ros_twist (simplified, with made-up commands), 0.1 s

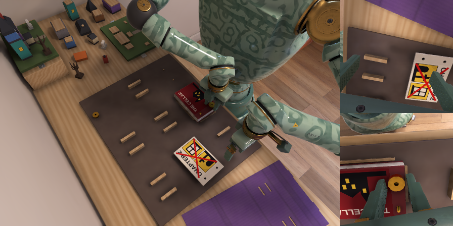R 272 84 55, 0 0 -100, -7 100 0, 32. L 363 280 136, 0 -1 -100, 99 -11 0, 110. Base. Camera 717 343 823, -34 -38 -86, -74 67 0

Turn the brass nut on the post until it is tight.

right_twist: {linear: {x: 0.000, y: 0.000, z: 0.000}, angular: {x: 0.00, y: 0.01, z: 2.09}}
right_gripper: {position: 0.032}
left_twist: {linear: {x: 0.000, y: 0.000, z: 0.000}, angular: {x: 0.00, y: 0.00, z: 0.00}}
left_gripper: {position: 0.110}
cmd_vel: {linear: {x: 0.000, y: 0.000}, angular: {z: 0.00}}
